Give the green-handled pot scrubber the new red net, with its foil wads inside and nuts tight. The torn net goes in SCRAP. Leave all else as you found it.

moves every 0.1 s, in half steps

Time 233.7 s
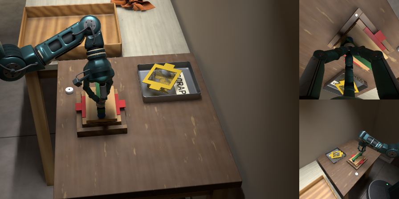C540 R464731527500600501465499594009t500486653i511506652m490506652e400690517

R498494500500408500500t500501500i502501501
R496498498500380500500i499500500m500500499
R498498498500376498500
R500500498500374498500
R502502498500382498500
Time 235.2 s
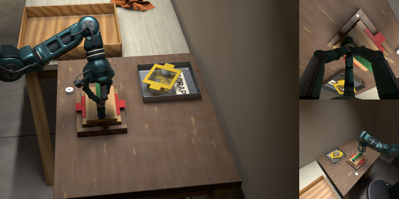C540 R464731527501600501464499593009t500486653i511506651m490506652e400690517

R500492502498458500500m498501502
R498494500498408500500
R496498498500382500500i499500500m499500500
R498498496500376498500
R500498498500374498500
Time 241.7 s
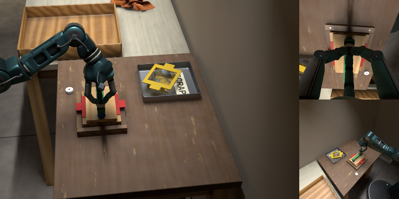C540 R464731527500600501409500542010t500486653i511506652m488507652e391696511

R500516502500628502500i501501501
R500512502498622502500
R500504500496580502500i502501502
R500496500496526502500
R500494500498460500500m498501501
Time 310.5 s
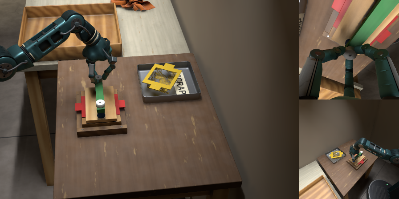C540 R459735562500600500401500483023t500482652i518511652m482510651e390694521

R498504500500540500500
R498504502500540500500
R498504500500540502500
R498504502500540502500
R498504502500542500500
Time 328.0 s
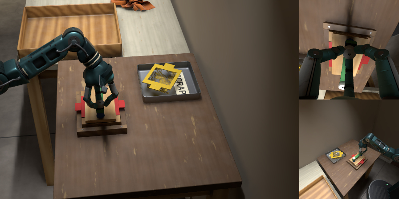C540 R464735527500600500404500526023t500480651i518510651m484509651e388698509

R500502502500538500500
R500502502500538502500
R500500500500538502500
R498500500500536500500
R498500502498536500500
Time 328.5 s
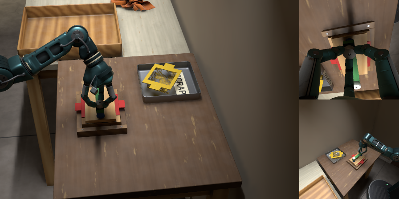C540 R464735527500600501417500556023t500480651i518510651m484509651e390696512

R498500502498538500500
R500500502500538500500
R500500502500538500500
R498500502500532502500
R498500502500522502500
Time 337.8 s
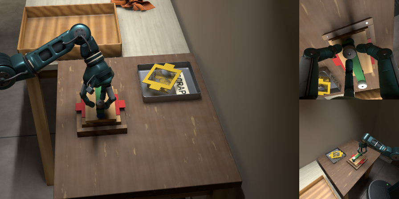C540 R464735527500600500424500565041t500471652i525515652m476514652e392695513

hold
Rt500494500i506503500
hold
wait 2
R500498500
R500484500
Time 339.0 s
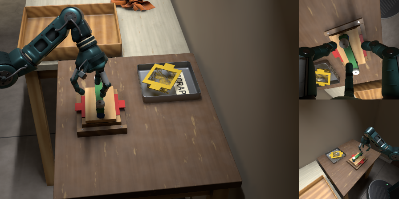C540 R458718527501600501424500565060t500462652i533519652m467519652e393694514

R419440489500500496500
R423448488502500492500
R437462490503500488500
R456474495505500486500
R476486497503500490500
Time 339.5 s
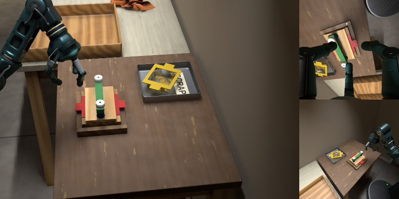C540 R442708524511599504425506566060t500462652i533519652m467519652e383699512

R492494498
hold
hold
hold
hold
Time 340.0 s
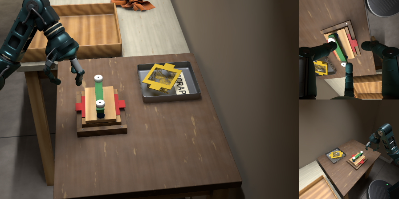C540 R442707524512599504425506566060t500462652i533519652m467519652e382699512

hold
hold
hold
hold
hold
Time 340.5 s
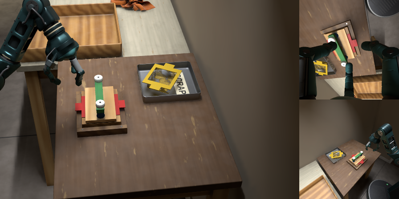C540 R442707524512599503425506566060t500462652i533519652m467519652e382699512

done
